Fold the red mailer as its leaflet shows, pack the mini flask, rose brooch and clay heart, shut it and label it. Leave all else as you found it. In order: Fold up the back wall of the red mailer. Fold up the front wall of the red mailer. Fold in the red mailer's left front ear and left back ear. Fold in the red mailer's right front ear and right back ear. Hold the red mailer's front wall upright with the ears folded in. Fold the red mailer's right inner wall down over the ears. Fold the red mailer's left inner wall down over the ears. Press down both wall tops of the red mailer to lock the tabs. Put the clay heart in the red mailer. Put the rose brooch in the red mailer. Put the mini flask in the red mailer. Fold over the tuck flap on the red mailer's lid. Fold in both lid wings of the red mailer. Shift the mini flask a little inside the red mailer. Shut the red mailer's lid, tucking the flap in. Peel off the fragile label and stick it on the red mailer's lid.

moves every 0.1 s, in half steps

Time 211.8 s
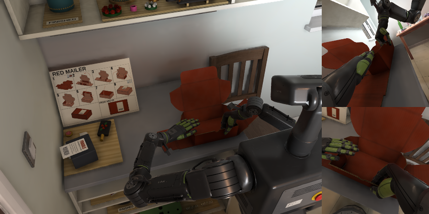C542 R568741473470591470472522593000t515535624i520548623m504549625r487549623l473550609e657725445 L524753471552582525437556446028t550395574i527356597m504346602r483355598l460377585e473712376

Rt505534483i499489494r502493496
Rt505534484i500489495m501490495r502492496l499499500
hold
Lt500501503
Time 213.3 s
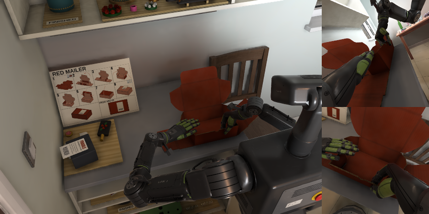C542 R568741474470591470472522593000t515535624i522547623m508548625r487549622l474549609e657725445 L524753471552582525437556446028t550394574i527356597m504346602r483355598l460377585e473712376

Lt500502503
R501504498t505534483i496492496r502492496
R502510496 L501504498t502503503
R503512495 L499488497t503503503
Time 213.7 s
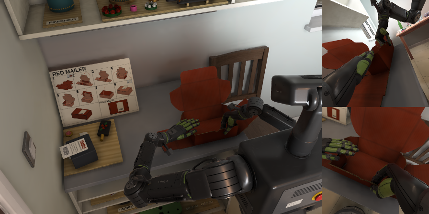C542 R568741474470591471472521594000t515535624i522547623m507548625r488549622l474549609e657725444 L524753471552582525437556446028t549395575i527356597m504346602r483355598l460377585e473712376

L492470494497500505500
Rt506534483i498490495r501493496l499500500 L469460486490498517500e465446490
L445460475481496527500t503500498e457426489
L433464469477496531500t503499498e462426487
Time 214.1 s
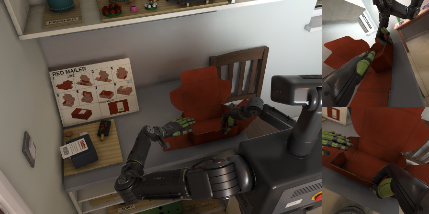C542 R568741474469591471472521594000t515536624i521547623m507548625r488549622l474549609e657725444 L515746466538591517431540440030t553397576i527356597m504346602r483355598l460377585e467702374

L431470468474496532500t503499498e470434488
L432476475474496532500
L434484485473494534500
L448504507473494534500t501500499
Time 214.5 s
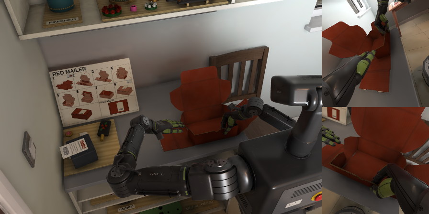C542 R568741474469591471472521594000t515536624i521547623m507548625r488549622l474549609e657725444 L499742461514599499427509432030t556396575i527356597m504346602r483355598l460377585e462690374

L471518529476496529500
L512516532485498517500t500500499
L546504525t499500500
L557500520
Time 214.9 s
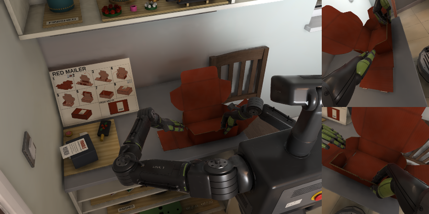C542 R568741474469590470472521594000t516536624i521547623m507548625r488549622l474549609e657725444 L502746467503599489428495431029t555396574i527356597m504347602r483355598l460377585e465690384

L554498521
Rm499489493l501500500 L548498524
Rr501494497l499500500 L544498525
Rm499490494 L539498525e514498531
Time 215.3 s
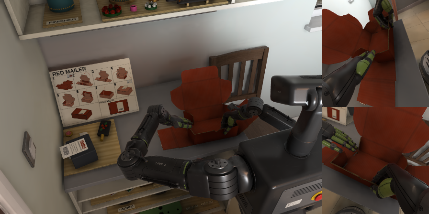C542 R568741474469590470472521594000t515536624i521548623m502548624r488548621l474549609e657725444 L512746472503599490428495431029t555396574i527356597m504347602r483355598l460377585e468692391

Rm502494497 L534498522
L521496512
Rm499488493 L510498502
Rm500490494
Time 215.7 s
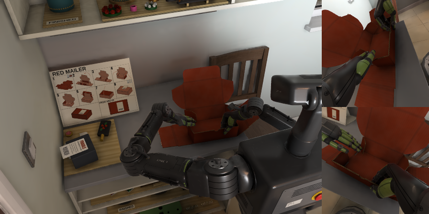C542 R568741474469590470472521594000t516536624i521548623m503548624r488548621l473549609e657725444 L515746475503599490428495431029t555396574i527356597m504347602r483355598l460377585e470692395

Rm501492495 Lm500499499
hold
hold
hold
Lm500499499
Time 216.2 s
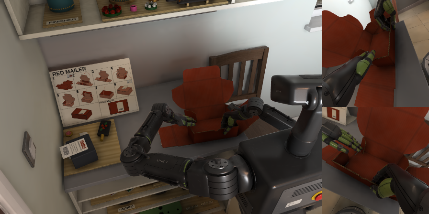C542 R568741474469590470472521594000t516536624i521548623m503549624r488548621l473549609e657725444 L516746475503599490428495431030t555396574i527356597m504346602r483355598l460377585e470692395

hold
Lm500499498
Lm500500499
hold
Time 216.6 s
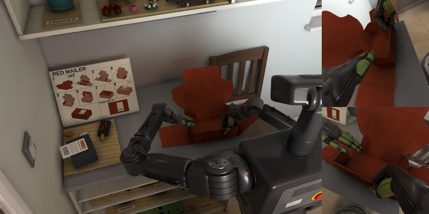C542 R568741474469590470472521594000t516536624i521548623m503549624r488548621l473549609e657725444 L515746475503599490428495431030t555396574i527356597m504346601r483355598l460377585e470692395

hold
L479496488m501501501
Rt504533484i499488494m501492496 L458492476
L450490470m500500501
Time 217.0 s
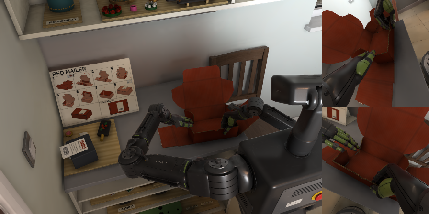C542 R568741474469590470472521594000t516536624i520548623m503549624r488548621l473549609e657725444 L511745472503599490428495431029t555396574i527356597m505347602r483355598l460377585e468691391

L450488470
Ri502487493m502493497r501495498 L459474474
L472458485500500500500
L497458501506500492500
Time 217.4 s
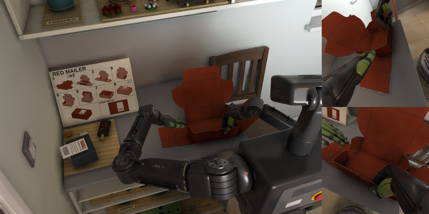C542 R568741474469590470472521594000t516536624i521548623m503549625r488548622l473549609e657725444 L501740467503599490428496431030t555396574i527356597m505346602r483355598l460377585e465688385

Rt503533484i499488494m502492496 L519472515511500481500
L531492523517498473500
L539510525519498469500
Ri502487493m502491495 L543518526520498467500
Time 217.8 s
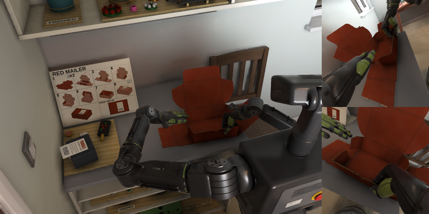C542 R568741474469590470472521594000t516536624i517548623m503549625r487548622l473549609e657725444 L508737472522598502429517431030t555396574i527356597m504346602r483355598l460377585e466693383

L545520527522498466500
L545520527522498466500e520548500
Rt502533484i501487494m499489494 L545520527521498468500e527552504
Ri500488494m499488493 L542520524519498469500
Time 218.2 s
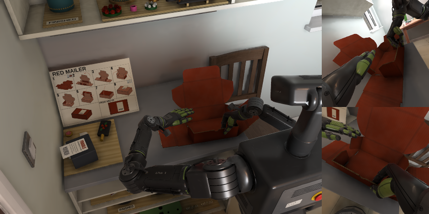C542 R568741474469590470472521594000t516536624i519548623m507549625r488548622l473549609e657725444 L519742479546587517439545435030t555396574i527356597m504346602r483355598l460377585e471704384

L536518521517498473500
L523510513510498483500
Ri496492496m500491495
Ri495494497m501492496 L503498499
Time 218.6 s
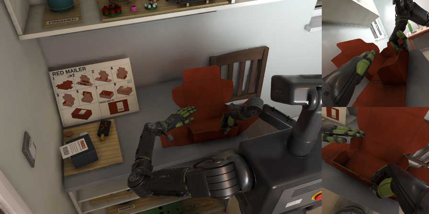C542 R568742474469590470472521594000t517536624i526547623m504548624r488547621l473549609e657725444 L524744483557578524447558439030t555396574i527356597m504346602r483355598l460377585e476712385

Ri495492496m502493496
Ri497490495m503493496
Ri498488494m502491495
Rt502532484m501490494 L501502507499506502500
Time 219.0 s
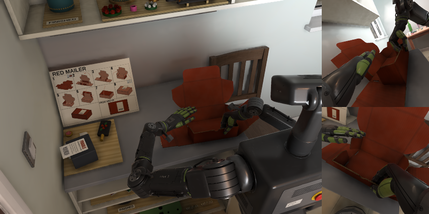C542 R568741474469590470472521594000t516537624i523549623m505549625r487548622l473549609e657725444 L524744483557578524447558439030t555396574i527356597m504346602r483355598l460377585e476712385

L503512521497514501500
Ri494491496m499489494 L505516522498514499500
Rm498488493 L506516507498508499500
L503512493
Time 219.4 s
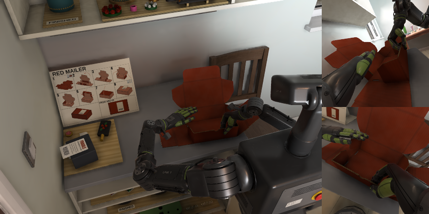C542 R568742474470591470472521594000t517536624i523549624m507549625r488548622l474549609e657725444 L525747486559578518442557443030t555396574i527356597m504346602r483355598l460377585e480713392

Ri497488494 L504512486
L503508484502500501500
L505502480
Ri499487493m499489493 L506502477502500501500
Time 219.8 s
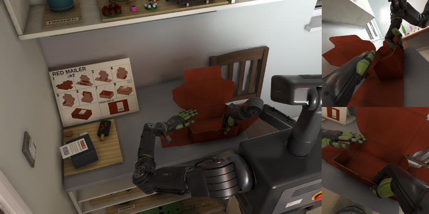C542 R568741474469590470472521594000t516536624i520549624m506549625r487548622l473549609e657725444 L525749483559579519441558443030t555396574i527356597m504346602r483355598l460376584e479714389

L506504477504500502500
L507506479504500502500l500501502
L507506479504500500500
L506506483504500500500l500502503e492500483
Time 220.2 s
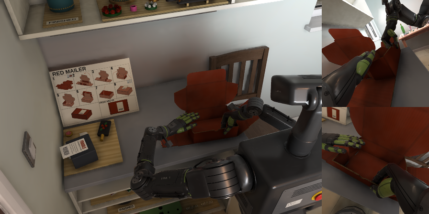C542 R568742474469590470472521594000t516536624i520549623m506549624r487548622l473549609e657725444 L526750478558578522441559445030t555396574i527356597m504346602r483355598l460375583e478715384

Le494496493
Ll501503503
Ll501503503
hold
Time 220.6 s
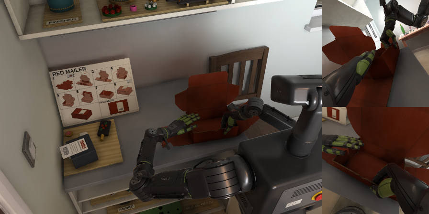C542 R568742474469590470472521594000t516536624i520549623m506549624r487548622l473549609e657725444 L527751477558578523441560446030t555396574i527356597m504346602r483355598l460377585e477715383

R503510495501500498500 L501502498l500502502
R504510491504500500500 L501508498502500501500
R505508489506500501500 L501512498504500502500
R505510489509502500500 L502512496504500502500
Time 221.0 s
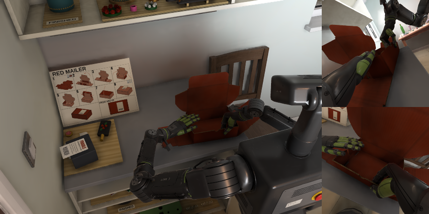C542 R568741473469591474472517594000t516537624i520549623m506549624r487548622l473549609e658726443 L526752477558578525441561447030t555396574i527356597m504346602r483355598l461376583e478716382

R504510491507502499500 L503512497l499503504
Rt500532484 Lt499500500
R503510495498500499500 Lt499500501l499504505
Ll499505505
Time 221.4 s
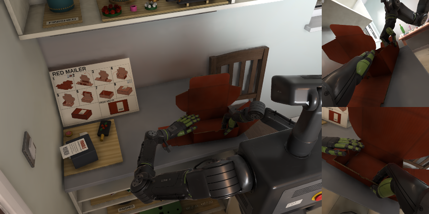C542 R568741473468592477472514595000t516537623i520549623m506549624r487548622l473549609e659726442 L527752477558577526441562448029t554396574i527356597m504346602r483355598l461375583e478716382

Ll499505506
hold
Lt501501501l499505506
Ll498504504
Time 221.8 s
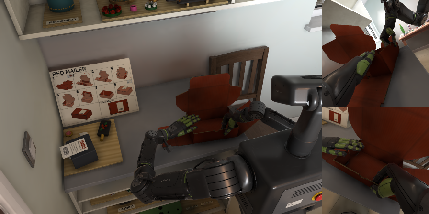C542 R568741472468592477472514595000t516537623i520549624m506549624r487548622l473549609e659726442 L527752477558577526441562448029t554396574i527356597m504346602r483355598l460376584e478716382

R503506497t500517494i500493497m499494497r501497499 Ll498505505
R503500499t499500500i500499500m500499500r500499500 L501510498l498504504
R503498499t500498500i500502500m501502500r500502500l500502500 Lt500500501l499505505
Rt500496500i500504500m501504500r500503499l500505500 Ll499506506
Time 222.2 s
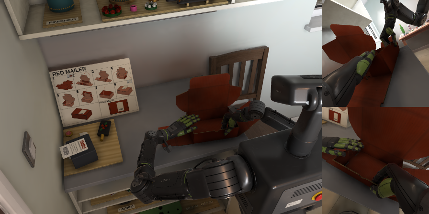C542 R568741473468592477472514595001t516535624i521550624m505550625r487549622l473549609e659726443 L526752477558577526441562449029t555396574i527356597m504346602r483355598l460376584e478716382

R504484500t500491499i500511500m501512499r499515499l499511500 Lt500501502
R511458501t499482500i500520501m500523501r500524500l499521501 Ll499506506
R517436501t499488500i500519501m499517500r500520500 Lt501501501l499506506
R521426503m498512501r501512500 Lt500501501
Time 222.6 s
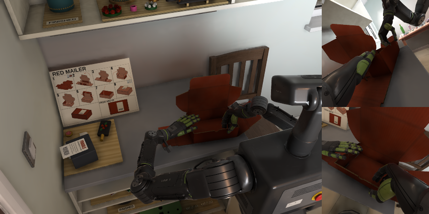C542 R571733473468592477472515595033t515521624i521568625m506569625r487570622l472568610e658723446 L527752477558577527441562449030t556396575i527356597m504346602r483355598l460377585e478716382

R533430509507492503500l501508499 Ll499506506
R553446518520482509500
R571460524528476515500t500500501
R576472526532472517500 Lt499500501l499506506
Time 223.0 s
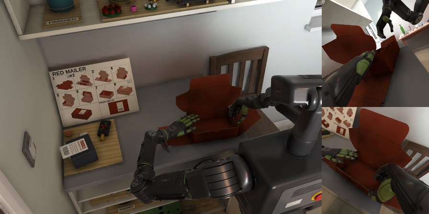C542 R581721477465592485462500592038t515520624i521573625m504573625r488573622l473575609e671719445 L526752477558577527441562449030t555396575i527356597m504346602r483355598l460377585e478716382

R578476527534470518500 Lt501500501
R576478526534470518500t500501500 Ll499506506
R573482527534470518500
R573484527534470518500
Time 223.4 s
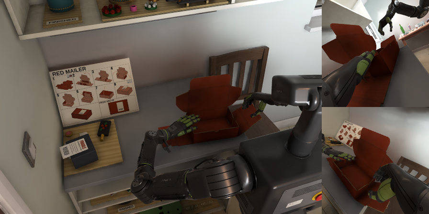C542 R598716484454589500444471578038t515520625i521573625m504573625r488573622l473576609e695712431 L527752477558577527441562449030t556396575i527356597m504346602r483355598l460378586e478716382

R565490526534470518500
R557500524532472517500e546474448
R551510523530474516500e508524453
R551520523532474517500e477566459 Ll498505505
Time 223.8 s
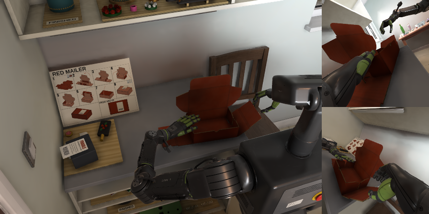C542 R612716490442581510435447555038t515520624i521573625m504573625r488573622l473576609e705707419 L527752477558577527441562449030t555396575i527356597m504346602r483355598l460379587e478716382

R551528523534472518500e460578468
R553530524535470516500e449568486 Lt501500500l498504504
R547532522535470516500e447554500 Ll498503504
R528550515528476515500 Ll499503503
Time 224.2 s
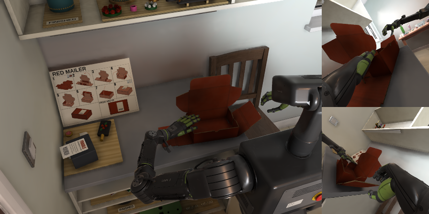C542 R623723495429569516435428525038t515520624i521573625m504573625r488573622l473576609e695722415 L527752477558577527441562449030t556396574i527356597m504346602r483355598l460378586e478716382

R505564509520482509500 Lt502501500
R484564501 Lt502501501l500507507
R475554497 Lt501501501l499503503
R484532497501500498500 Lt499500501
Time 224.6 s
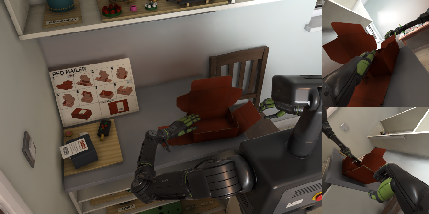C542 R621736495425564516437423514038t515520624i521573625m504573625r488573622l473576609e686729416 L527752477558577527441562449030t558397574i527356597m504346602r483355598l461379588e478716382

Lt500501501l498502501
R498500499500500500500 L501514498t500500501l498502501
Ll498502501
Lt499500500l498502500
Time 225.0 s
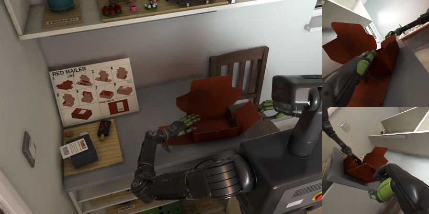C542 R621737495425564516437423513038t515520624i521573625m504573625r488573622l473576609e686730415 L527752477558577527441562449030t558397574i527356597m504346602r483355598l461378587e478716382

L500514500496500500500t499500500l498502500
L500514504497500501500t498500501l498502499
L499512506500500500500t499500501
L499510506500500500500t498500501l498501498
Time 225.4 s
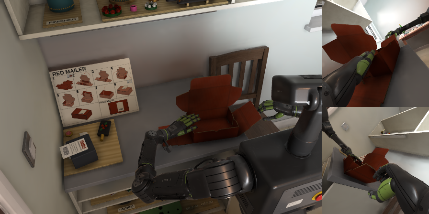C542 R620737495425564516437423513038t515520624i521573625m504573625r488573622l473576609e686730415 L527753478558577528441563450029t555395574i527356597m504346602r483355598l459379586e479717383

R500498500
L499506497499500502500t501501502
L499504497t500501502
Ll500500501
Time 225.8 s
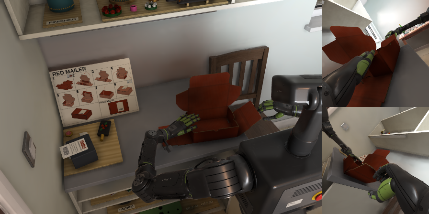C542 R621737496425564516437423513038t515520624i521573625m504573625r488573622l473576609e686730415 L526753479557577528440563450029t554395574i527356597m504346602r483355598l458378584e479717383

Lt501502502l501500501
R495498497500498500500 Lt502502502
R478496496500494500500 Ll501501502
R458494496500492500500 Lt501501502
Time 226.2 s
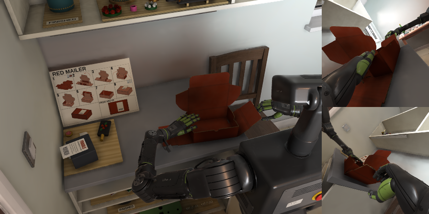C542 R618737495425564515437423512038t515520624i521573625m504573625r488573622l473576609e685730416 L526753479557577528440563450029t554396574i527356597m504346602r483355598l459378584e479717383

R450490494500490500500 Ll501499500
R451486493499490497500 Lt502501501
R454478494499490497500 Ll501500501
R457472493500490496500e496490527 Lt503502501l500502502
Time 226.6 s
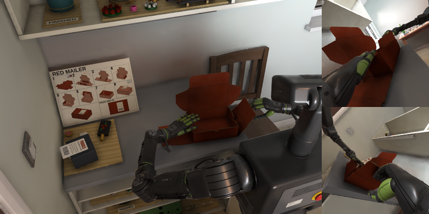C542 R606734494425565508435424507038t515520624i521573625m504573625r488573622l473576609e681730421 L526753479557577528440563450030t556396574i527356597m504346602r483355598l460376584e479717383

R455472492499490493500 Lt501501502l500502503
R455474492501492489500 Lt501502502l500503503
R454476494500490487500 Lt500501502
R459480494500490487500 Lt500501501l500503503
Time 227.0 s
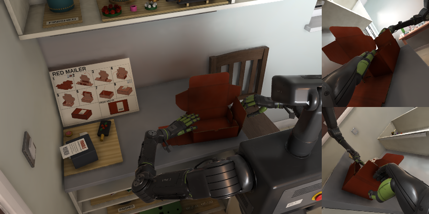C542 R596729493430572502428430502037t515520624i521573625m504573625r488573622l473576609e680727429 L526752479557577528440563450030t557397575i527356597m504346602r483355598l461378586e479717383

R478490496 Lt499500501
R495496497501498498500 Lt501501501l499502503
R501498498 Lt500501501
Ll499501502
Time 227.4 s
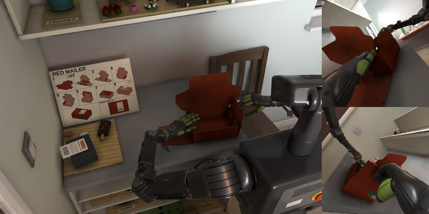C542 R595728492432573501427432501037t515520624i521573625m504573625r488573622l473576609e679726431 L526752479557577529440563450030t556396575i527356597m504346602r483355598l460377585e479717383

Ll499501501
Lt500501501
R498498499 Lt502501501
R496500498m499501500 Ll499502503
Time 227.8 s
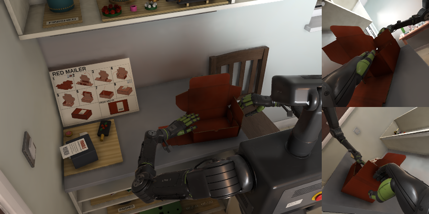C542 R594728492432573501427432501037t515520624i521573625m504573625r488573622l473576609e678726431 L526752479557577529440563451030t555396575i527356597m504346602r483355598l461377586e479717383

Rm499501499
Lt500500501l499501501
hold
Ll499501501
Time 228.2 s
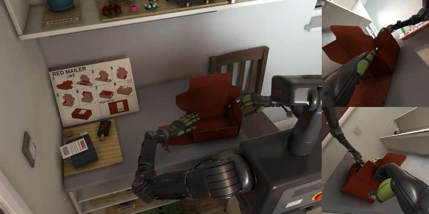C542 R594728492432573501427432501038t515520624i521573625m503573624r488573622l473576609e678726431 L526752479557577529440563450030t556396574i527356597m504346602r483355598l460377585e479717383

Rm501501501 Lt498500501l499501501
R486496498501496494500 L503506497
R467494496500490485500 L504504495494500499500t501501501l499501500
R453498496501484478500 L503504495t502501501
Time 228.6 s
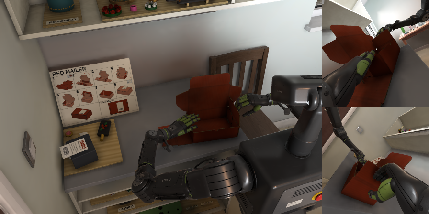C542 R590728492438578497422438497038t515520624i521573625m504574625r488573622l473576609e677725435 L527752478558577527441562449029t554396575i527356597m504346602r483355598l460376584e479717383

R453506498502480477500 Ll499502501
R458516496501482478500i500501501 Ll500503502
R463528494502488481500i501502501 Lt502502501l500503502
R474524495502494486500m500499500 Ll500503503
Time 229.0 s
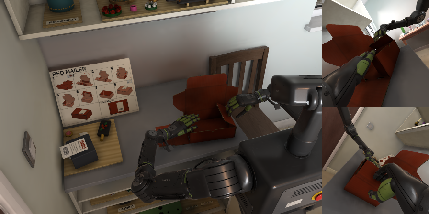C542 R581732491451587492415450486038t515520624i521573625m504574625r488573622l473576609e669721444 L527752478558577527441562449029t555396574i527356597m504346602r483355598l460379585e479717383

R488514497m500499500 Lt502501501l500502501
Lt501501501l500501502
hold
Lt501501501
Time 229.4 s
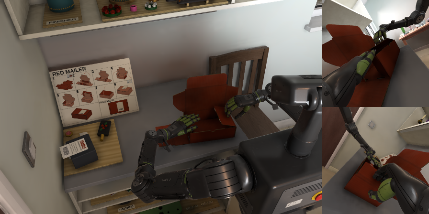C542 R581733491452587492414451486038t515520624i521573625m504573625r488573622l473576609e668721445 L527752478558577527441562449030t555396574i527356597m504346602r483355598l460379586e479717383

R495508497501500494500
R486516496504502482500i500501501m499500501 L501508498t501501501
R483518494505502474500i499501500 Lt501501501
R485516495505500469500i499500500 L502508496
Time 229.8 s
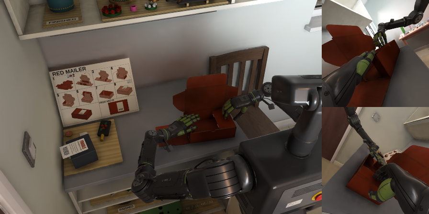C542 R578736491465594494408465485038t515520624i521574626m504573625r488573622l473576609e666719447 L527752478558577527441562449030t555396574i527356597m504346602r483355598l460378586e479717383

R486512496504500467500 Lt501501501
R488512497506500468500i500499500m500501500 Ll500501502
R490514498505502469500
R490518498504502471500 Lt500501502
